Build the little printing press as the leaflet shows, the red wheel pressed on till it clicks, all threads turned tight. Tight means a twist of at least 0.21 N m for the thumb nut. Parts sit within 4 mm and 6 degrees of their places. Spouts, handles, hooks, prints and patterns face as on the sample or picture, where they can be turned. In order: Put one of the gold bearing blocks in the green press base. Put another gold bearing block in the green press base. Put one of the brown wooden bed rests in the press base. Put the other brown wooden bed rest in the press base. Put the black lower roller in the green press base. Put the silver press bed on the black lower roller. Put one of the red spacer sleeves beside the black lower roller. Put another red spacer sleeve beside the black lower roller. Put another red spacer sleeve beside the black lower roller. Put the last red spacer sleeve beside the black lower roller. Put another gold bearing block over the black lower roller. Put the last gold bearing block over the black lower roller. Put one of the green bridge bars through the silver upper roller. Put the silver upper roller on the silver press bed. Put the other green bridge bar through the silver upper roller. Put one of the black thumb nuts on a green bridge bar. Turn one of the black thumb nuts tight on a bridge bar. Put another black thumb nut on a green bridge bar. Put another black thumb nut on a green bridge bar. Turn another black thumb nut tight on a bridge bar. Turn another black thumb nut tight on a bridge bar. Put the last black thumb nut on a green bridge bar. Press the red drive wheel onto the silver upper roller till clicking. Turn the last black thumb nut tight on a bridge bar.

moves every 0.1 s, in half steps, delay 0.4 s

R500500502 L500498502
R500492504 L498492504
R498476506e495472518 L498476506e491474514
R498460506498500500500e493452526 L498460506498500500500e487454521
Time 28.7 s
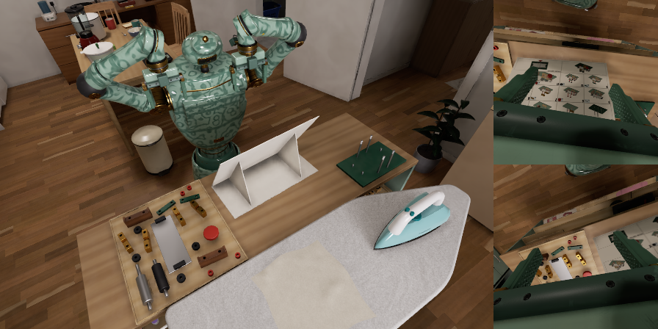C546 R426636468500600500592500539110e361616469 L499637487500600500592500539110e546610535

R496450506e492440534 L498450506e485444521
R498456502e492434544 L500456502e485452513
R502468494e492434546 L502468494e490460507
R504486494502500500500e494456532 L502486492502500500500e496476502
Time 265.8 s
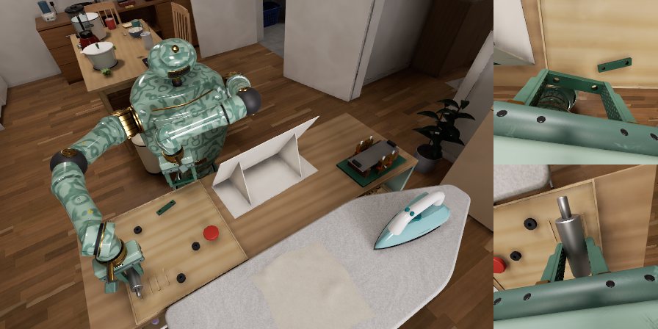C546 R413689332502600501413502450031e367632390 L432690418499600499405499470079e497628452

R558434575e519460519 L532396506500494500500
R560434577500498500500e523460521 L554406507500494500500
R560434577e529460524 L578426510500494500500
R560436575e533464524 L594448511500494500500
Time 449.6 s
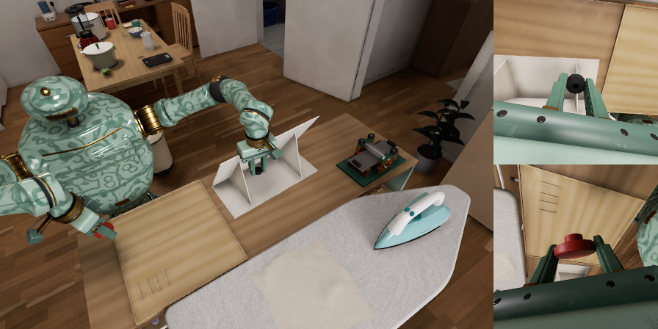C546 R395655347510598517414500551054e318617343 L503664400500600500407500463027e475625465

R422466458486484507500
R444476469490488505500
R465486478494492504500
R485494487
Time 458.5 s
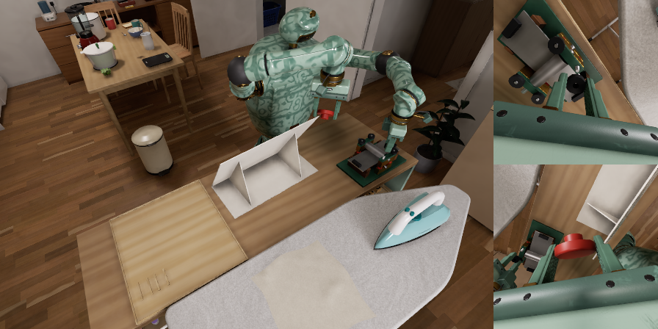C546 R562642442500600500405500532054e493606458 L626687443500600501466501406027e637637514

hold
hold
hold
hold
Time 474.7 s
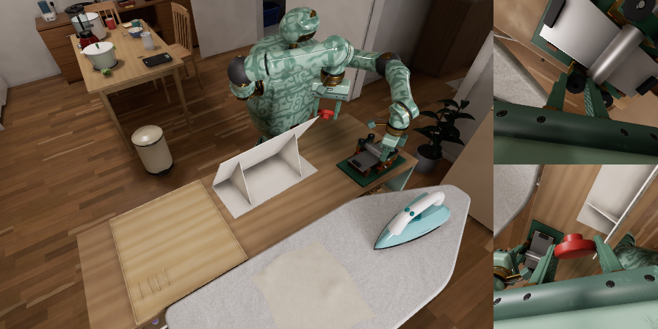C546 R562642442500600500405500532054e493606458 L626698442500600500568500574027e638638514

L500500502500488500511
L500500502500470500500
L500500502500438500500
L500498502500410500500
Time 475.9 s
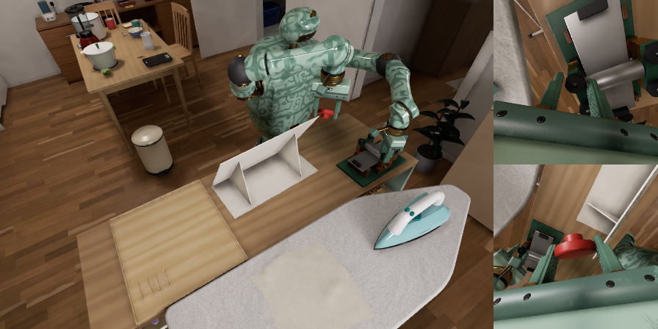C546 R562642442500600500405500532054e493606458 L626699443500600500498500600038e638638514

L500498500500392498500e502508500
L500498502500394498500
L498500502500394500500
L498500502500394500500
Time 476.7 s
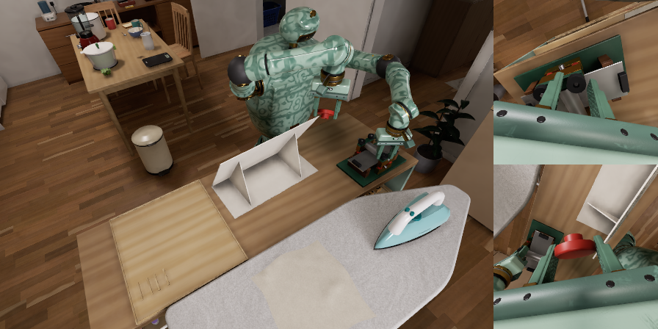C546 R562642442500600500405500532054e493606458 L626699443500600500400500498038e639641514

L498500502500392500500
L500498502500394498500
L500498502500392500500
L500498500500392500500e502514498
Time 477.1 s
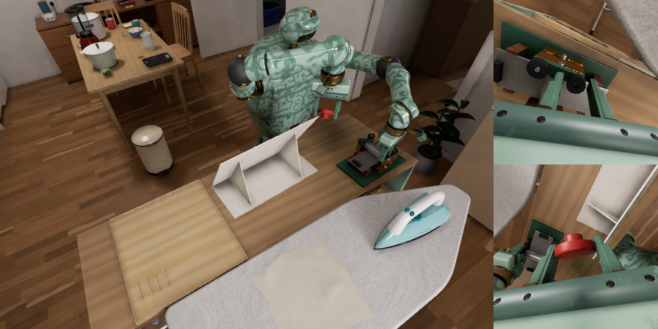C546 R562642442500600500405500532054e493606458 L626699442500600500431500427038e639642514

L500498500502394500500
L498500502502394500500
L498500502500394500500
L500498502500394500500
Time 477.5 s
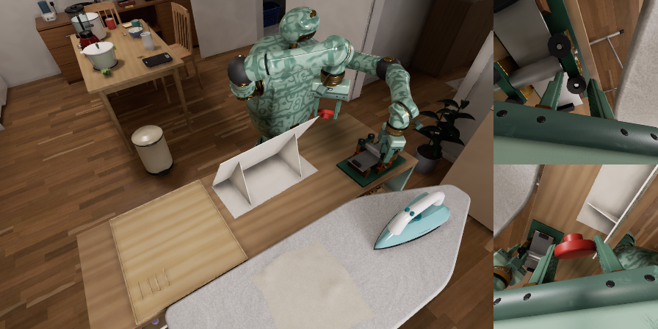C546 R562642442500600500405500532054e493606458 L626699443500600500513500401038e640644514

L500498502502394500500
L500498500502398500500
L498500500500422500500
L500500502500450500462
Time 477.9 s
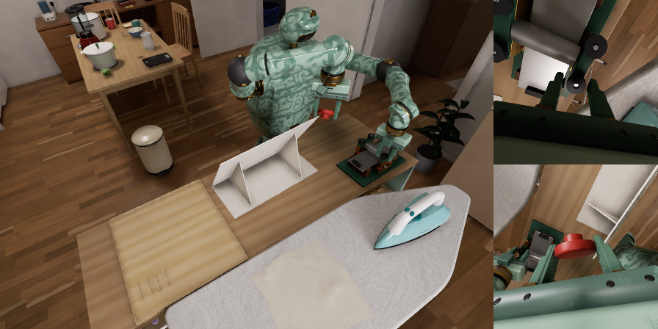C546 R562642442500600500405500532054e493606458 L626699442500600500573500432038e640645514

L500500502500486500500
L500498502500520500500
L500498502500560500500
L500498502500590500500
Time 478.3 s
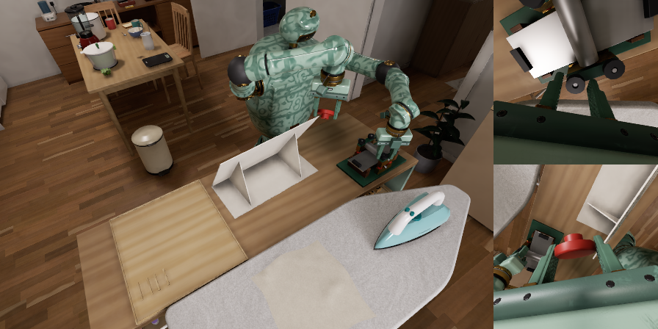C546 R562642442500600500405500532054e493606458 L626699442499600500600501495038e640647514

L500498502498604500500
L500498502498606500500
L500498502500608500500
L500498502500608500500
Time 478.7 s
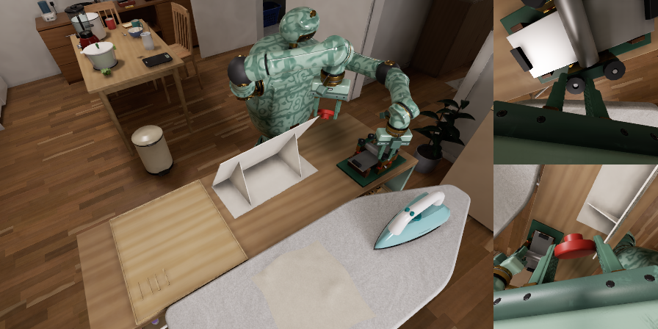C546 R562642442500600500405500532054e493606458 L626699442499600501599501484027e640647514

L500498502498606500500
L500498502498608500500
L500498502498606500500
L500498504498606500500
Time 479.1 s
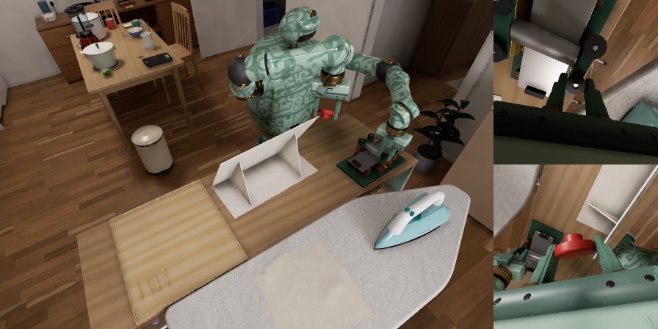C546 R562642442500600500405500532054e493606458 L626699442500600501559501419027e639644514

L500498504498608500500
L500498504500608502500
L500498504500606502500
L500498504498606502500
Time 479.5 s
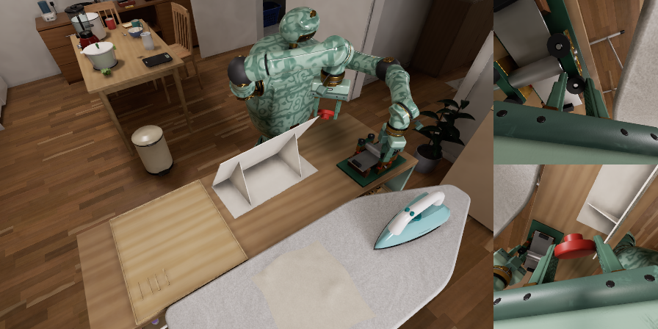C546 R562642442500600500405500532054e493606458 L626699442500600501485501401027e639643514

L500498504498608502500
L500498504500608502500
L500498504500608500500
L500498504500608500500
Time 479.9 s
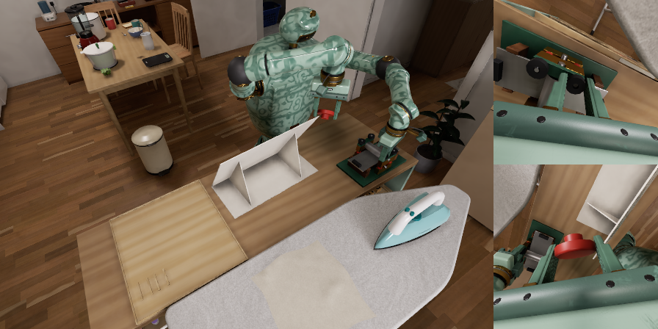C546 R562642442500600500405500532054e493606458 L626699442500600501419501441027e638641514

L502498504500606502500
L502498504500608502500
L502498504500606500500
L502498504500608500500
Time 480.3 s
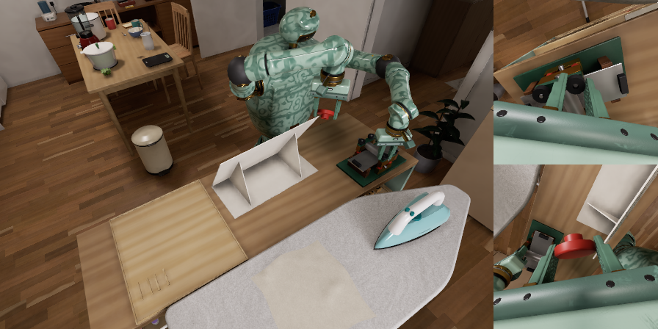C546 R562642442500600500405500532054e493606458 L626699442500600500401500516027e638640514

L502498504500608500500
L502496504500608500500
L502496504500606500500
L502496504500606500500
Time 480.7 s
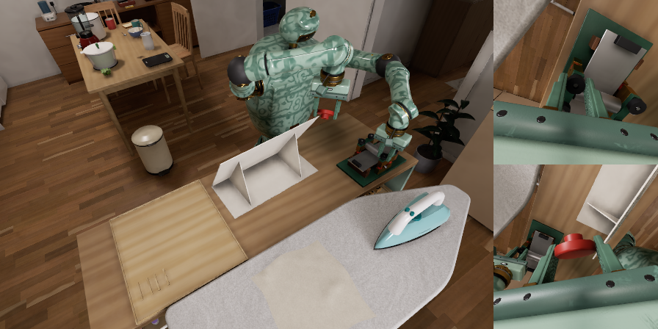C546 R562642442500600500405500532054e493606458 L626699442500600500442500581027e638639514

L502496504500606502500
L502496502500602502500
L502496502498578500500
L502496502498550500500
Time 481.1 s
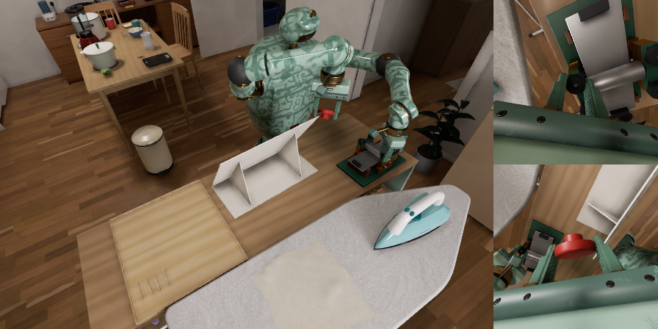C546 R562642442500600500405500532054e493606458 L626699442500600500526500596027e638638514

L502496502500526500500
hold
hold
hold
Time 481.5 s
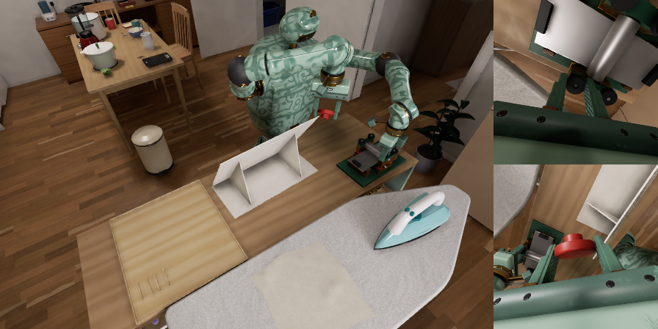C546 R562642442500600500405500532054e493606458 L626699442500600500576500564027e637638514

L502496502500486500510
L502496502500470500500
L500498502500438500500
L498500502500410500500
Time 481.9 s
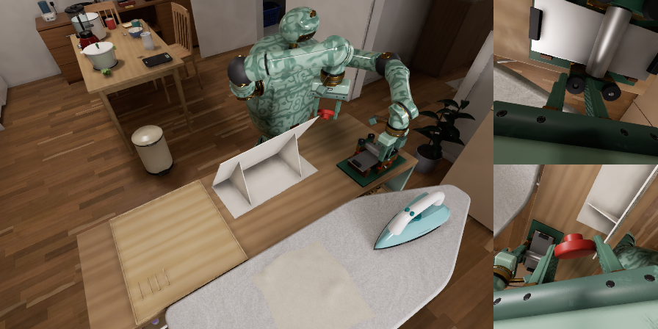C546 R562642442500600500405500532054e493606458 L626699442500600500584500555027e637638514

L498500502500396500500
L500498502500394500500
L500498500500394500500
L500498500500392500500
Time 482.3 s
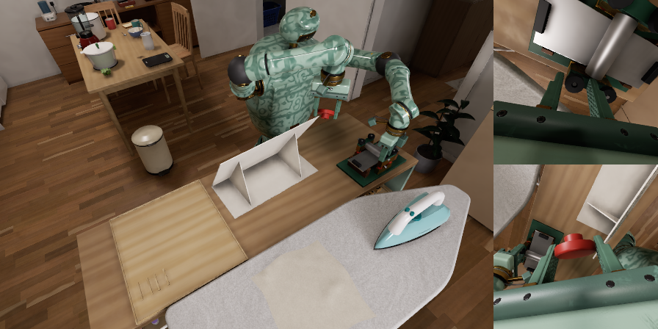C546 R562642442500600500405500532054e493606458 L626699443500600500568500573037e637638514

L500498502500392500500
L500498502500394500500e506510500
L500498500500394500500
L500500500500394500500
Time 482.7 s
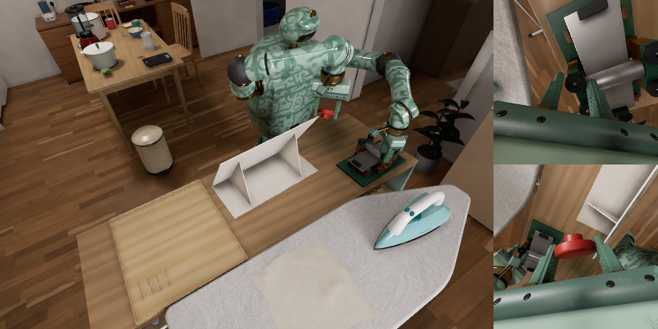C546 R562642442500600500405500532054e493606458 L626699443500600500498500600037e638638514

L500500502500392498500
L498498502502392498500
L498498502500394500500
L498498502500392500500
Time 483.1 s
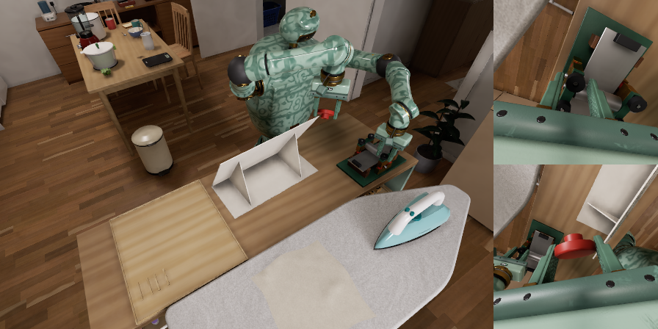C546 R562642442500600500405500532054e493606458 L626699442500600500428500569037e639640514

L500498502500394500500
L500498500500394500500
L500500500500392500500
L500500502502392500500
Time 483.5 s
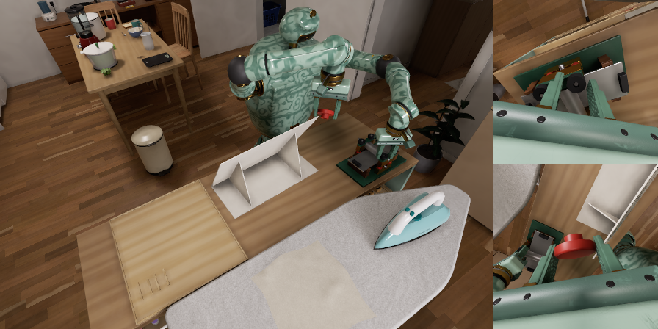C546 R562642442500600500405500532054e493606458 L626699443500600500401500488037e639641514

L500498502502392500500
L500498502500392500500
L498498502500394498500
L500498502502394500500
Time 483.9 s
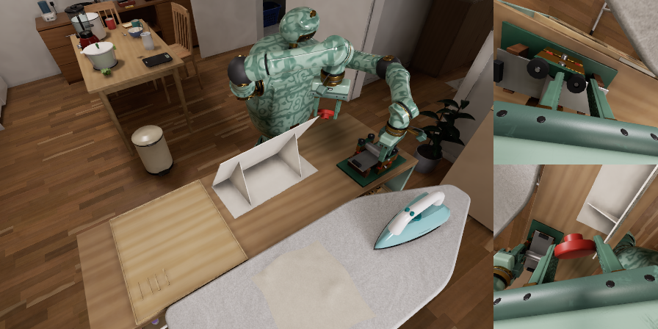C546 R562642442500600500405500532054e493606458 L626699442500600500439500421037e639642514

L498498500500394500500
L500500500500392500500e504516500
L500500502502394500500
L500500502502392500500
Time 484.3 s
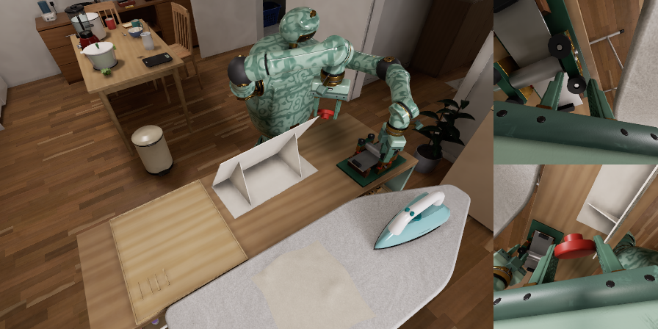C546 R562642442500600500405500532054e493606458 L626699443500600500503500400037e639643514

L498498502500392500500
L498498500500398500500
L500500500500422500500
L500502502500452500463
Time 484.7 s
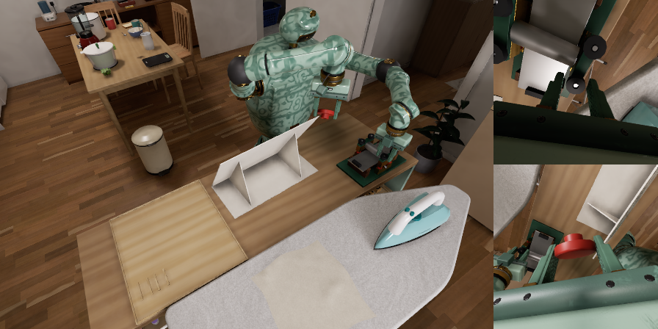C546 R562642442500600500405500532054e493606458 L626699443499600501573501432037e640645514

L500500502500486500500
L500500502500520500500
L500500500500560500500
L500500500500590500500
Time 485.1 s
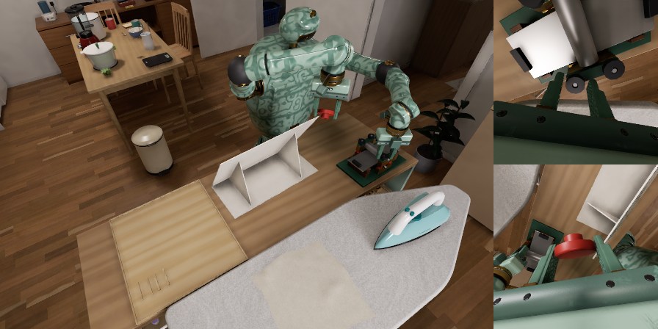C546 R562642442500600500405500532054e493606458 L626699442499600500600501495037e640647514

L500500502500604500500
L500500502500608500500
L500500502500608500500
L500498502498608500500
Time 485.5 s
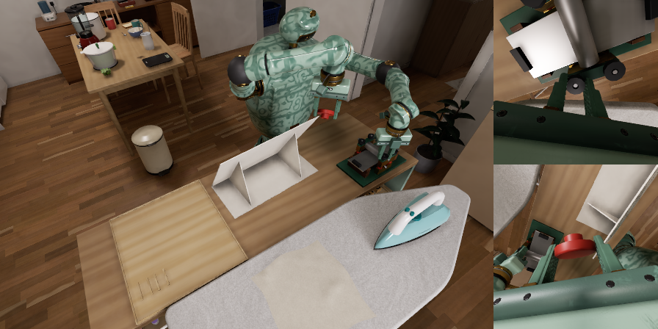C546 R562642442500600500405500532054e493606458 L626699443499600500597501475025e640646514

L500498502498608500500
L500498502500606500500
L498498502498606500500
L498498502498606502500
